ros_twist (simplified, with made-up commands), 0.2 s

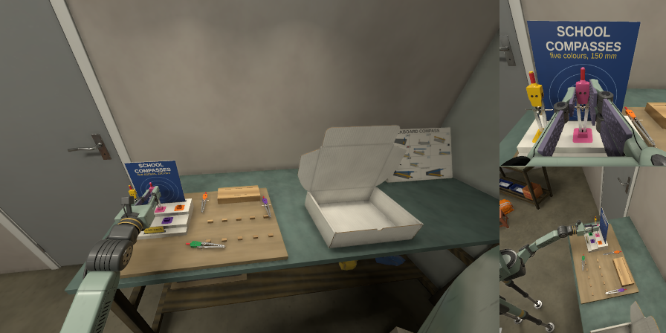R 836 11 165, 90 -42 -4, -42 -91 0, 19. Base. Camera 233 -47 568, 73 -45 -51, -52 -85 0

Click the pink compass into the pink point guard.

twist: {linear: {x: 0.000, y: -0.001, z: -0.022}, angular: {x: 0.00, y: 0.00, z: 0.00}}
gripper: {position: 0.000}
cmd_vel: {linear: {x: 0.000, y: 0.000}, angular: {z: 0.00}}
